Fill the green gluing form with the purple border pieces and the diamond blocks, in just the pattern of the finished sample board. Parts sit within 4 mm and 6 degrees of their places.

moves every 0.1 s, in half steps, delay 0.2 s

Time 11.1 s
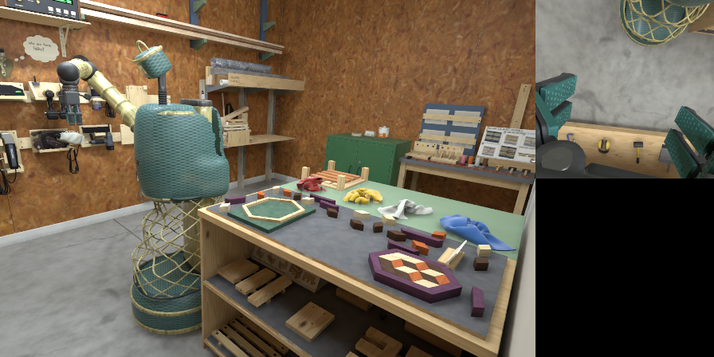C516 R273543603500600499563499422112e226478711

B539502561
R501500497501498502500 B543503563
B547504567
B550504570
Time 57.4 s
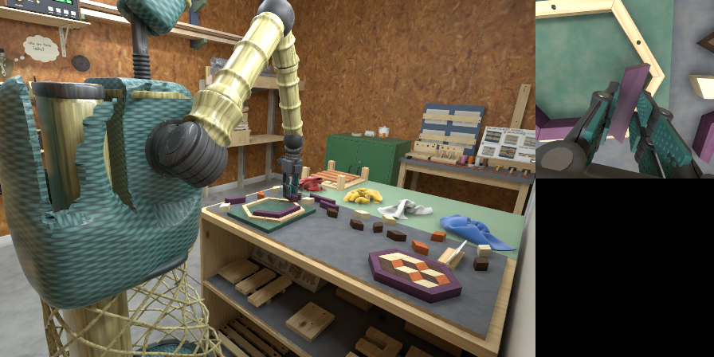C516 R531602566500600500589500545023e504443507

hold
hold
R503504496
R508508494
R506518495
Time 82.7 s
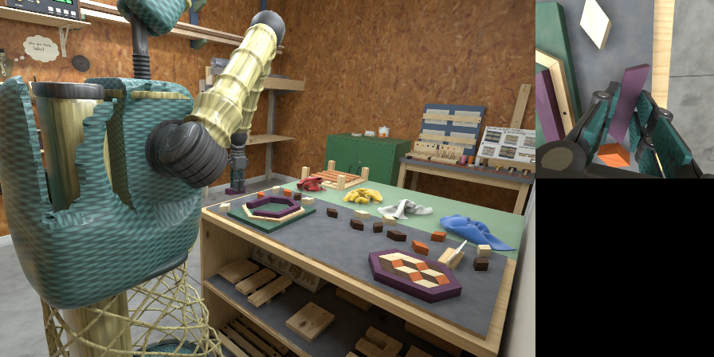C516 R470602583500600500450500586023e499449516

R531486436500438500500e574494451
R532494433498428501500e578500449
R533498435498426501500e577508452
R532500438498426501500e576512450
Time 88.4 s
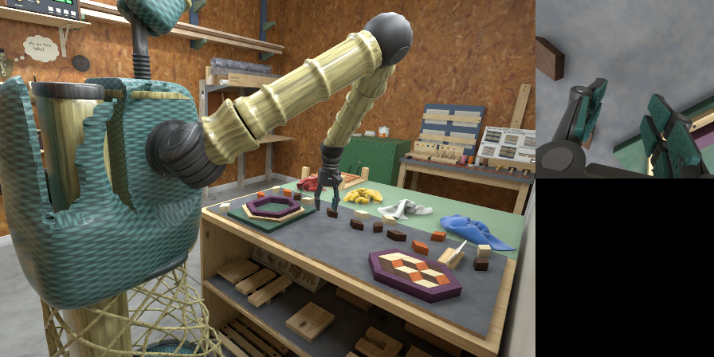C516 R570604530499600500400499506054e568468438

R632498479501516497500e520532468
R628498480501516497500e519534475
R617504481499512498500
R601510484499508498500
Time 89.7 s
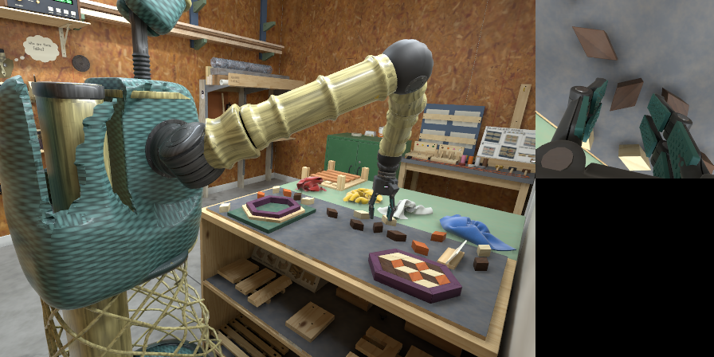C516 R616608522500600500403500522054e576482430

hold
hold
R499500498
hold
hold
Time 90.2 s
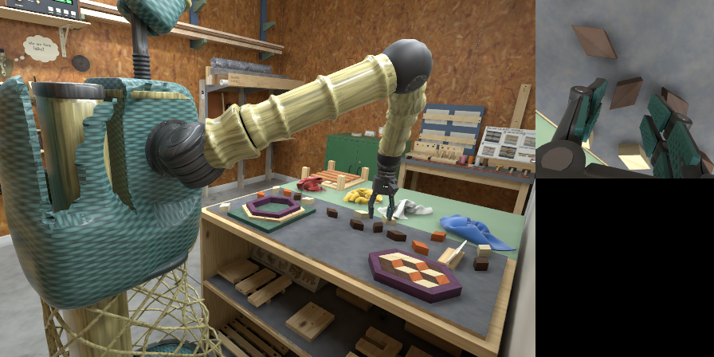C516 R615607522500600500403500522054e576482431

R498510501500502500500
R498522501500502500492
R498532501e510520506
R498532501
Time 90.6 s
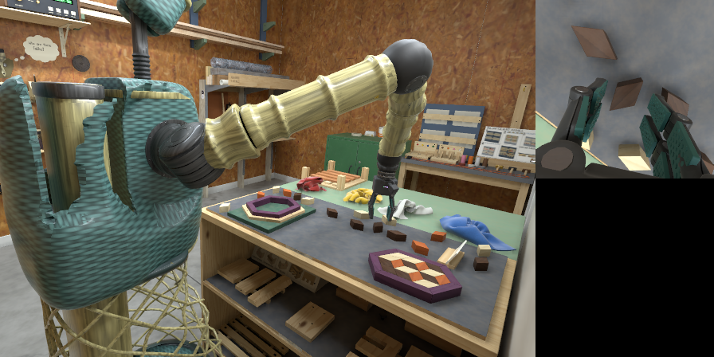C516 R615609522500600500403500523054e576483431

R499526498
R498514501
hold
hold
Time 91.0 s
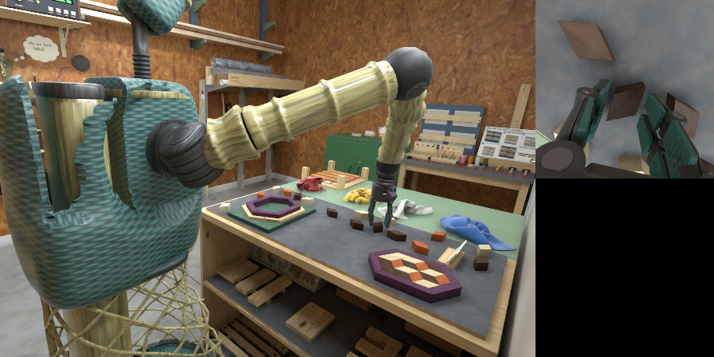C516 R615615522500600500403500523046e578486433

R500500500500502500482
hold
hold
hold
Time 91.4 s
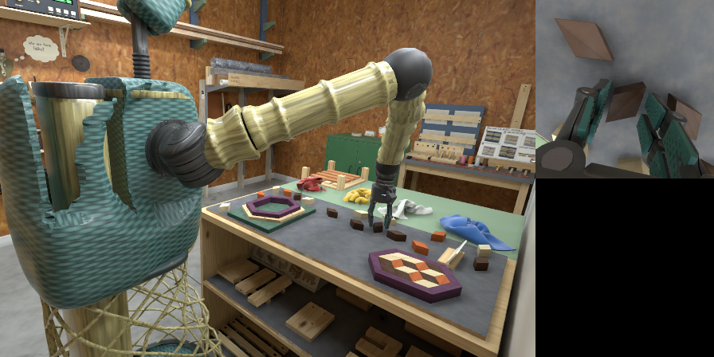C516 R615616522500600500403500524038e578486433

R497494499
R497478499500498500493
R500458500500500500504
R500442500500500500500
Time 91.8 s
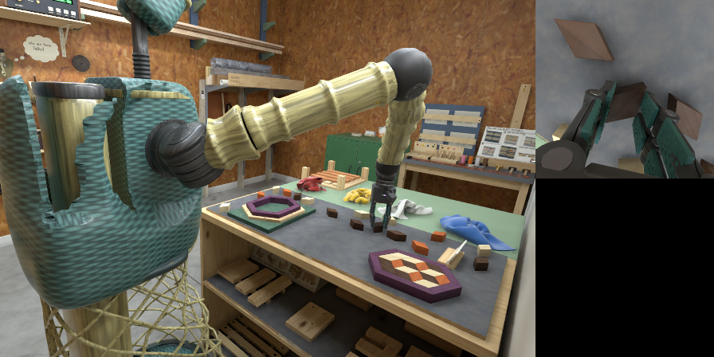C516 R615615522500600500403500524034e577485432

R498442501e489478481
R498462501e494490487
hold
hold
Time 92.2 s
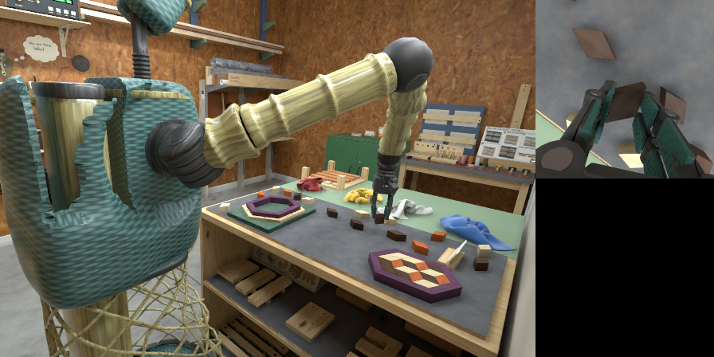C516 R615604522500600501403500524034e575480429

hold
R493488503
R484478508500502500500
R459474520500506500500
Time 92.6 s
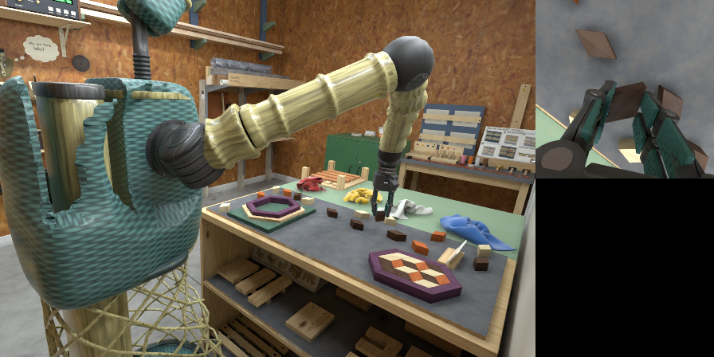C516 R615603522500600500403500524034e575480429

R432480533500508500500
R408486544499510498500e482464536
R393492549498512501500e480466545
R389498551498514501500e474464557
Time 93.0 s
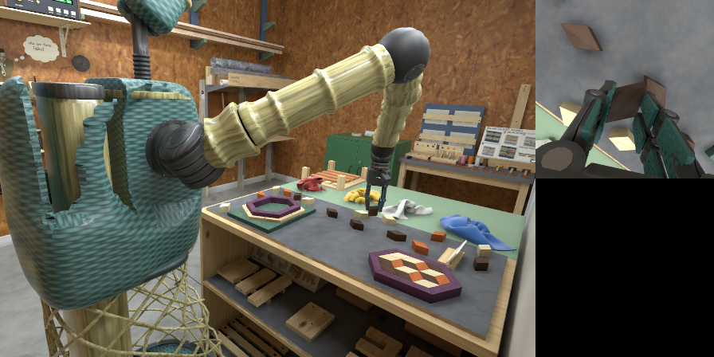C516 R604599527500600500404500528034e571473433

R389500551500516500500e470464563
R388500554501516502500e468464567
R388498554501516502500e465466570
R388500554500518500500e462468574
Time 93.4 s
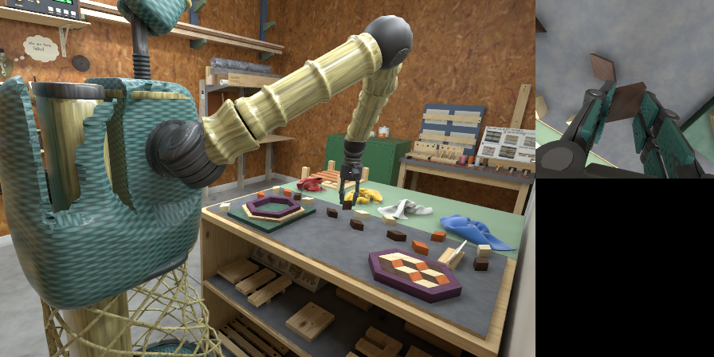C516 R578598540500600500408500540034e565465447

R387500552500520500500e457468576
R389500551501518502500e452470576
R390500553501518502500e449474578
R388500554500518500500e445476580
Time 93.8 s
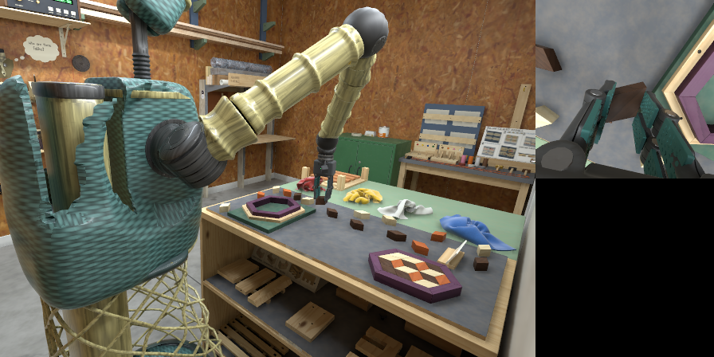C516 R556598550500600500414501551034e555457465

R387500555500516500500e441478580
R390500553501514502500e439480576
R391500550501514502500e437484572
R404504544502512499500e443490565
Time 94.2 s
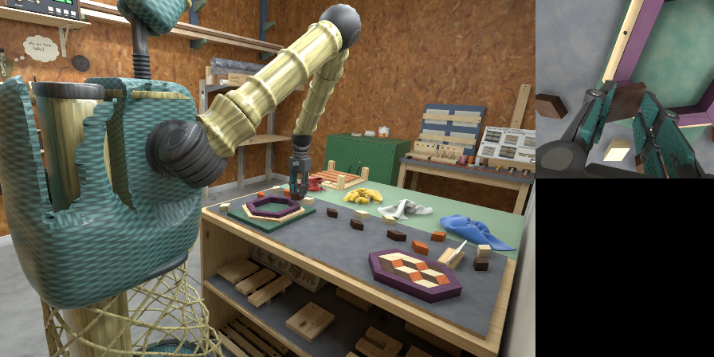C516 R529598563500600499422501562034e542452483

R418508537500508500500e452496557
R446512526501504502500e469502542
R470514517e484506526
R487510506e494506512
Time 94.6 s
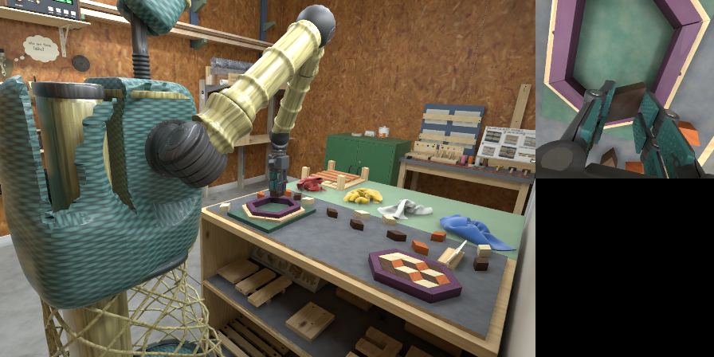C516 R513600571500600499426501567034e530451495

Re499502503
hold
hold
hold
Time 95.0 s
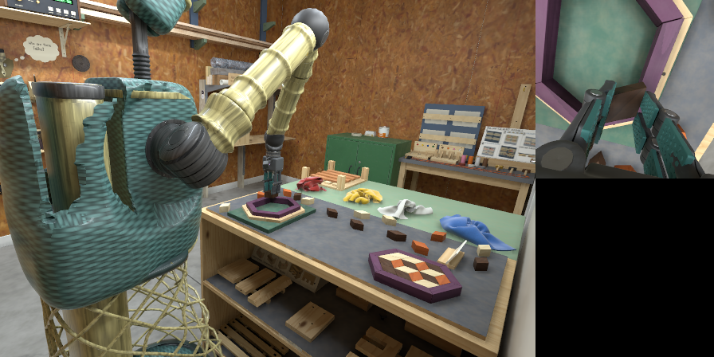C516 R510601572500600500426500567034e530452497

R502500499
hold
R502500499
R502500499
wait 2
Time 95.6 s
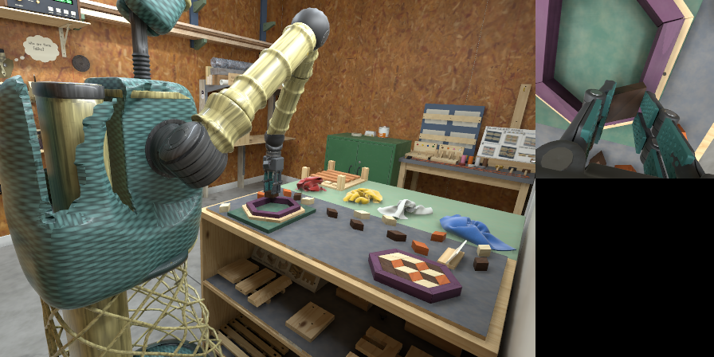C516 R511601572500600500426500567034e530452497

hold
R501504502500502500500
R504508503500504500500
R503514501
R500520500
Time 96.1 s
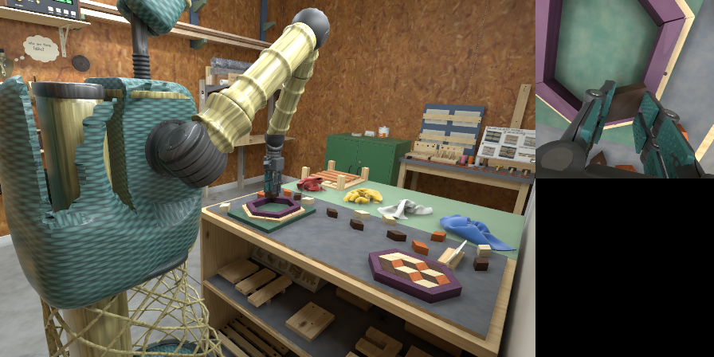C516 R511602572500600500427500568034e530452497

R500524500
R501524502
R498516505
R497510508
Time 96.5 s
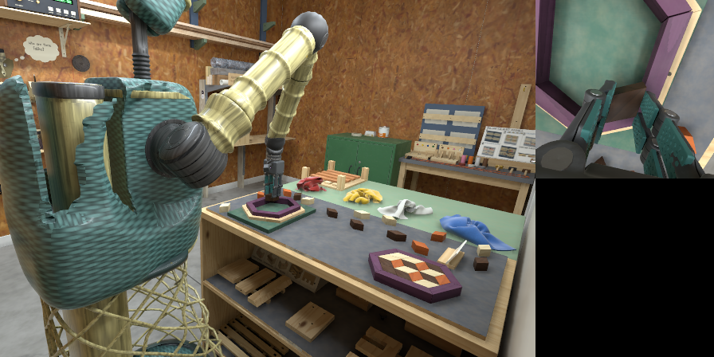C516 R511607572500600500427500569034e530455501

R497504508
Re504504500
R499500503
R498502501
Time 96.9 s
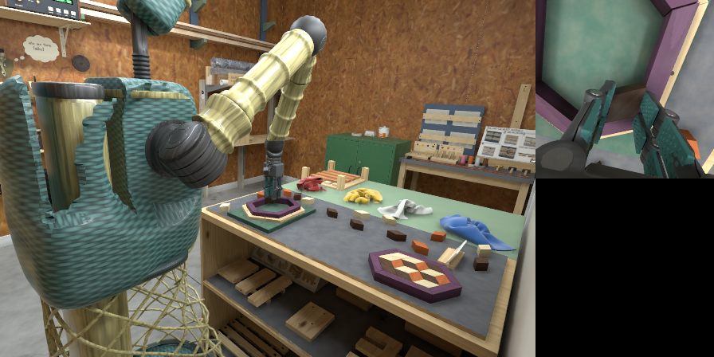C516 R511609573500600499427501568034e529456502

hold
R498500501502500499516
hold
hold
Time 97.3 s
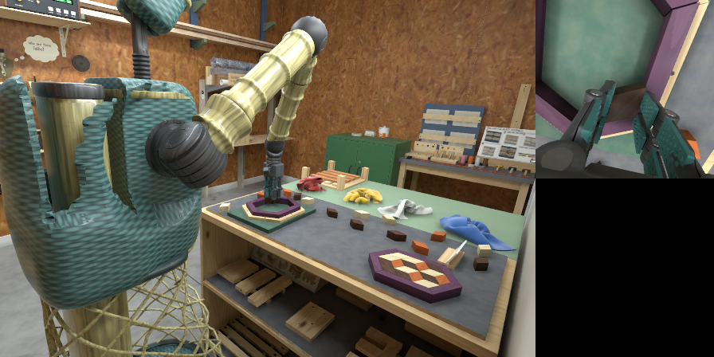C516 R511609573500600500427500568034e529456502

R502500499
R501498497
R499488498
R500480500
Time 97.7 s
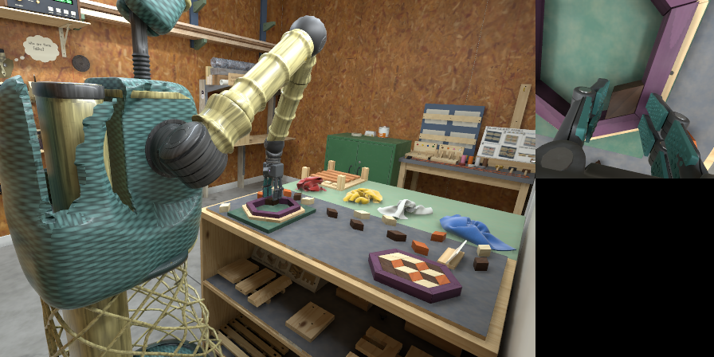C516 R511609573500600500427500568050e529456502

R500484500
hold
hold
hold
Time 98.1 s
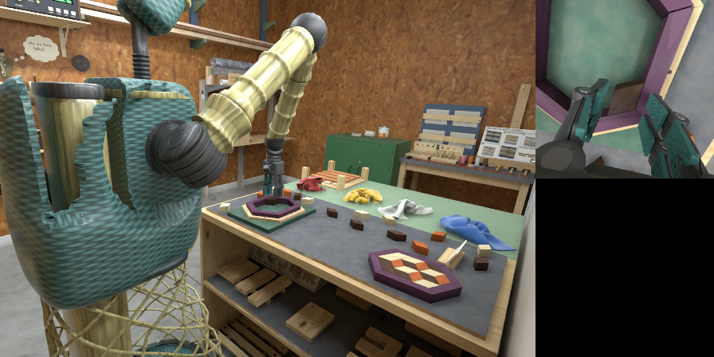C516 R511606573500600500427500569050e529454500

hold
hold
R498498501
hold
hold
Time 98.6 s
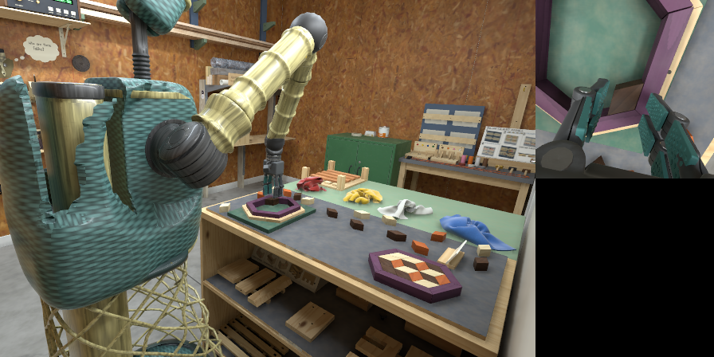C516 R511606573500600500427500569050e529454500

hold
R503496510500498500504
R509490524500492500500
R522490550498480501500e533534504
R534494575498466501500e545554511
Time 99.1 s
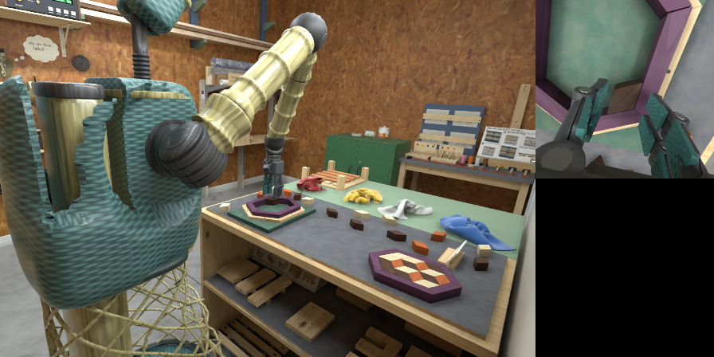C516 R512605576500600500425500567054e530455500

R543500595500452500500e548570521
R544500605501440502500
R545500607501436502500
R546502604502436499500
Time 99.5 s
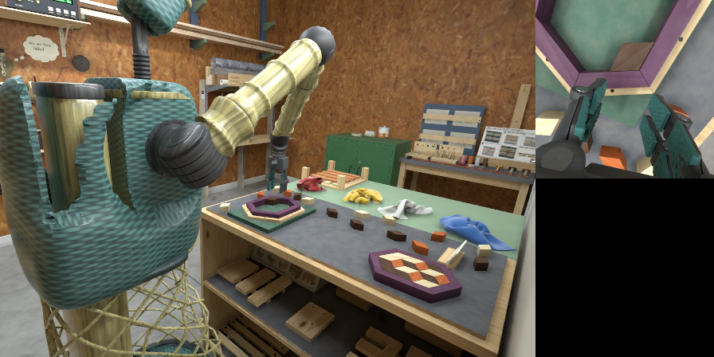C516 R519604592500600500410500543054e540469504

R542506597502444499500e517580540
R536510585502458499500e511574537
R526516559502474499500
R513518531502486499500
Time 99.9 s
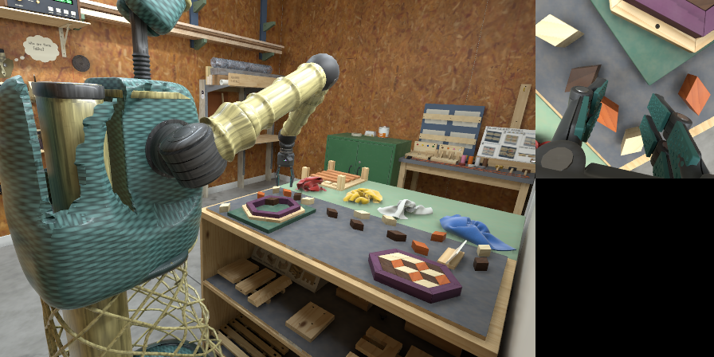C516 R530605615500600499400500498054e544487513

R502510514502494499500
R498504505502498499500
hold
hold
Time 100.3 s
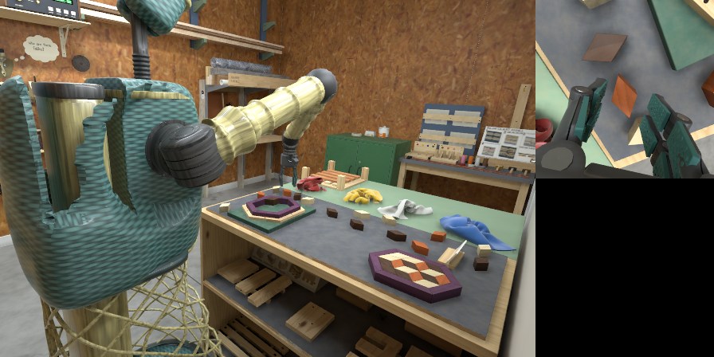C516 R532608619500600499400500491054e544491516

R498510501
R500522500500498500492
R502530499
R503530501
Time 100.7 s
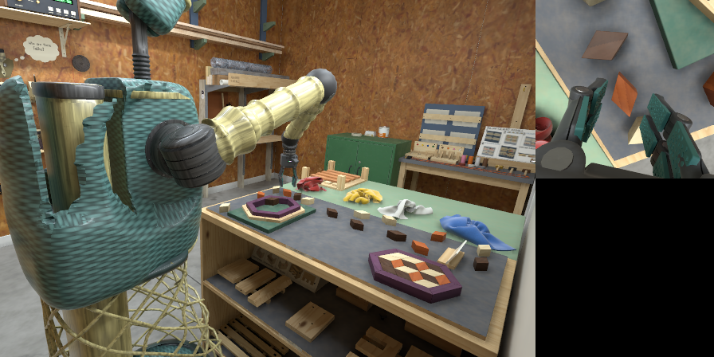C516 R532609620500600500400500491053e544493516

R500522500
R498514501
hold
hold
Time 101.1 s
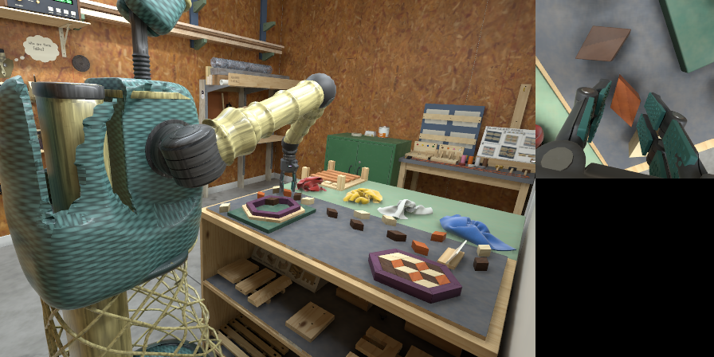C516 R532615620500600500400500490046e544495518

R500500500500500500482
hold
hold
hold
